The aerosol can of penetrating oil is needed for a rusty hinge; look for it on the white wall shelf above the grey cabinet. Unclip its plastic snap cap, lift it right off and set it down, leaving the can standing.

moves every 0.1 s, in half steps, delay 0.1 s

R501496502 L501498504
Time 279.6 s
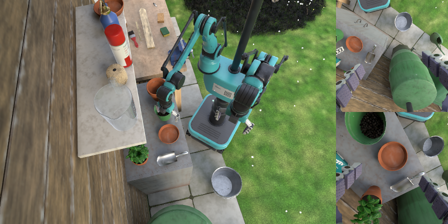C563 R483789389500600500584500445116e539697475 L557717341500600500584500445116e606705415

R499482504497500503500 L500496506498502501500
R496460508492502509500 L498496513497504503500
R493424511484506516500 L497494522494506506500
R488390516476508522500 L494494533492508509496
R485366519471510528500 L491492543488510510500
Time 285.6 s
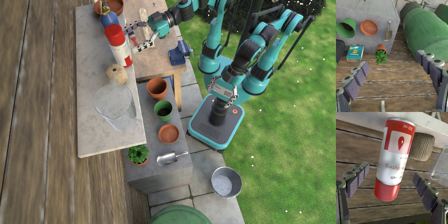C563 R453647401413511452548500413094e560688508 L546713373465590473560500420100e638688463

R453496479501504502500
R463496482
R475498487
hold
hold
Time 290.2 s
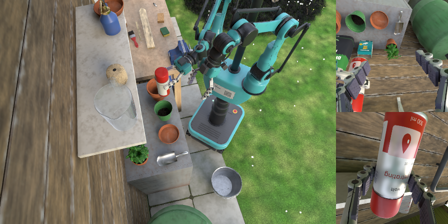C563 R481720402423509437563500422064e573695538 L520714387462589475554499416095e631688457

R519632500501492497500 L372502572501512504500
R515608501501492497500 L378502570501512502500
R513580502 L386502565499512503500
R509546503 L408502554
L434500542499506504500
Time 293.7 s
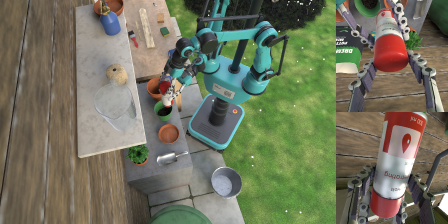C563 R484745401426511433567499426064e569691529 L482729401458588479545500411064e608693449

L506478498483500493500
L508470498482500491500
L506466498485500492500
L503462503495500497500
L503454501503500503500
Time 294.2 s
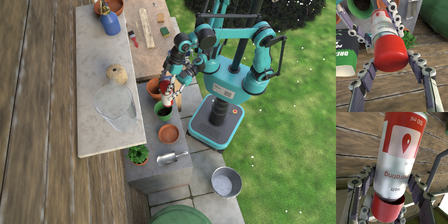C563 R484745402426511434567499425064e569691529 L483725400462588471544490411064e605694450

L504448501513500508500
L504446501518500511500
L504460501516500510500
hold
hold
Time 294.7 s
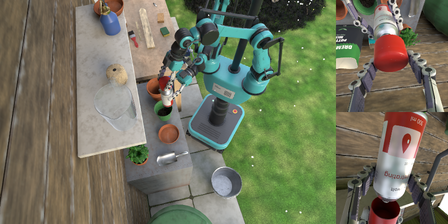C563 R484745401426511434567499426064e569691529 L482717401459588477545498411064e603695448

hold
hold
hold
R485490513 L520496483
R466482525 L540494462
R442462542 L565498435502498499500
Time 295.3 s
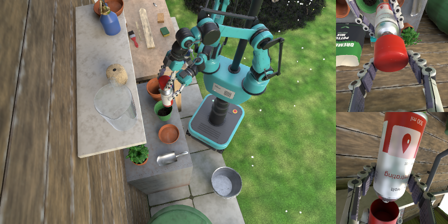C563 R483745402426511434567499425064e569692529 L483716400458588479545500411064e603695447

R430438550501502502500 L584508415502494499500
R438406543501504502500 L587536403500484500500
R455380529499508503500 L580566403500474500500
R477362514499508503500 L560600418499464498500
R492352501499510503500 L540622435499456498500
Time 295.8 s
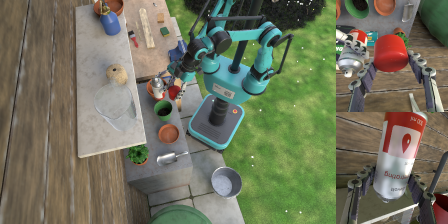C563 R471730409425512435566500425064e579695534 L497722383459588476552501415064e614691448

R503348495499508503500 L522638451499452498500
R506348492499508503500 L512646458499450498500
R510348491497508503500 L507648464499448498500
R509348489497508503500 L507648464500448500500
R511346488497508503500 L507648464500448500500
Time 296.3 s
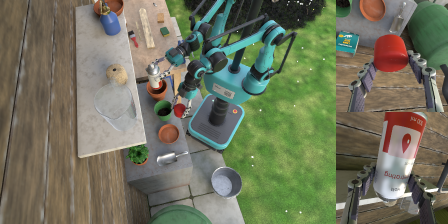C563 R471705408422512439562500421064e579696537 L500747374469588465574500433064e615691448

R511346488499508503500 L507648464500450500500
R511348488499508503500 L507650464502450499500
R509348489499508503500 L507648464502450499500
R509348489499508504500 L507648464502448499500
R509348489499508504500 L508648466499448498500
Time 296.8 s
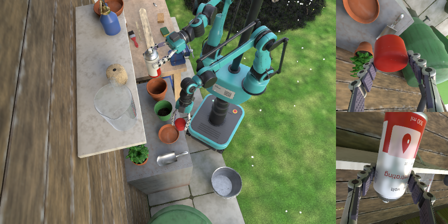C563 R472676405419512443557500418064e573693533 L501776366482588457592500462064e604695443

R511348488499508504500 L506648467499450498500
R503356489497508503500 L507648468500452500500
R474392485497510503500 L506644473500460500500
R440434481497512503500 L506640479502468499500
R416470479 L505634488502480499500
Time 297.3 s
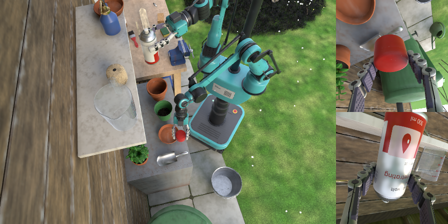C563 R472649403416511448553500415064e565689519 L502806359497588453600500494064e588706434

R407488479499508503500 L502628493502488499500
R413494484 L504624499
R420496488501504502500 L504620501
R431496488500504500500 L505606503
R438498488 L503588501
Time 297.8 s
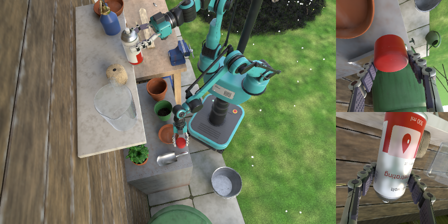C563 R455645399413510452548500412064e559688506 L502832358502588453600499503064e576718427

R455504489 L503562501
R471508495 L503542501
R489506499 L503522501
R501502502
hold
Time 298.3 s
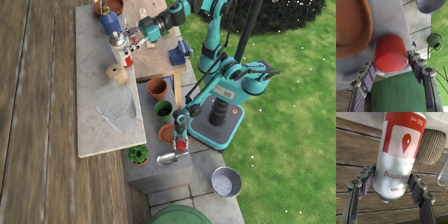C563 R445647396412510453547500412064e555689501 L502845358502589454600499503064e570726425

hold
hold
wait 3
L500496500
hold
hold
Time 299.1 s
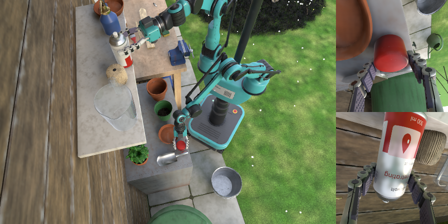C563 R445647397412510453547500412064e555689501 L502846358502589454600499503064e570726424

hold
hold
R504498501500500500530 L503500501
L503504501
R504496501 L503496501
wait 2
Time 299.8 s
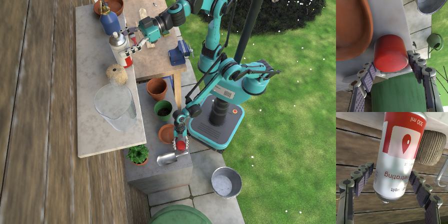C563 R445647397412510453547500412091e555689501 L502846358502588453600500503064e570727424

hold
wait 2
L503496501500500500522
R509496503
R516496505
R524496509
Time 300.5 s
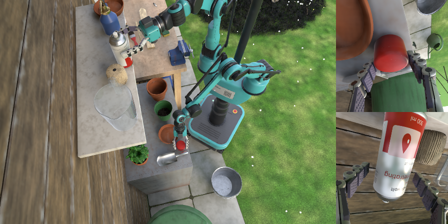C563 R445647397412510453547500412094e555689501 L502846358502589454600499503068e570726425

R529496512 L503492501
R533496512 L504480501
R533496512 L504464501
R536496514 L504446501
R538496513 L504430501
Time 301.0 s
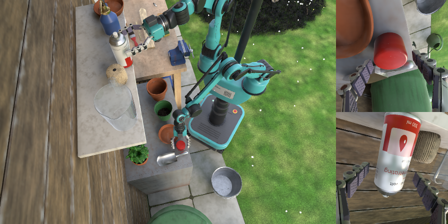C563 R449647398412510453547500412094e557688504 L502844358502589454600499503086e571725425

R542496514 L508420504
R544496513 L511414507
R542496514 L518406511
R536496514 L524400516
R519496508 L526402517
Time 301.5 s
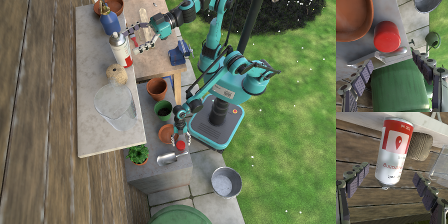C563 R457647401412510453547500412094e561688510 L503828359502589454600499503086e579714429

R504496505 L526412517
R494498502 L521430514498500501500
R491498499 L516450510
L510468505
hold
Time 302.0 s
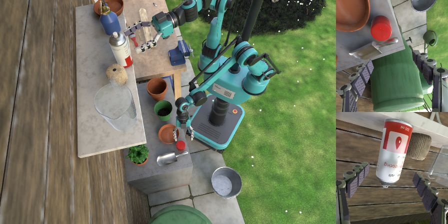C563 R457647402412510453547500412094e561688510 L507813361502589454600499503086e587707434

hold
hold
hold
R519496508
R537496518
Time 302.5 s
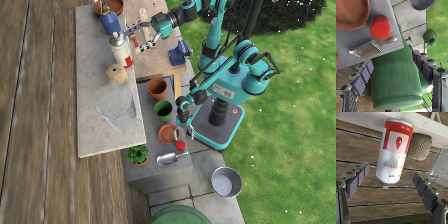C563 R457647402412510453547500412094e561688510 L507812362502588453600499503086e587706434

R560496529
R577496538
R586496540
R584496538
R571496532499500498500
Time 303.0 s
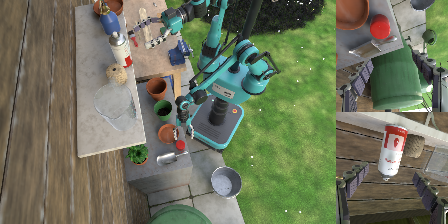C563 R470647408412510453547500412094e566689520 L507812362502588453600499503086e587706434

R554498525
hold
R518498509
hold
hold
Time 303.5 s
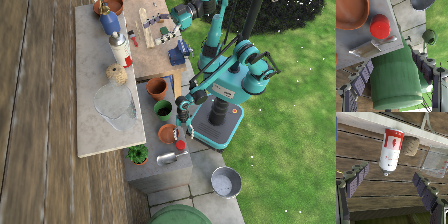C563 R476647411412511453547500412094e567690524 L507812362502588453600499503086e587706434

hold
hold
hold
R504496501
hold
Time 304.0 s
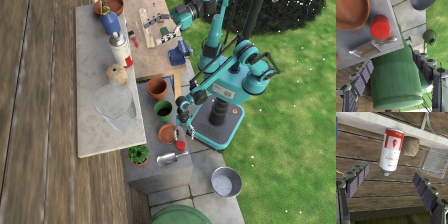C563 R476647411412511453547500412094e567690524 L507812362502588453600499503086e587706434

hold
hold
hold
hold
hold
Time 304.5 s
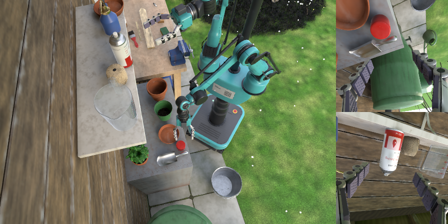C563 R476647411412511453547500412094e567690524 L507812362502588453600499503086e587706434

done
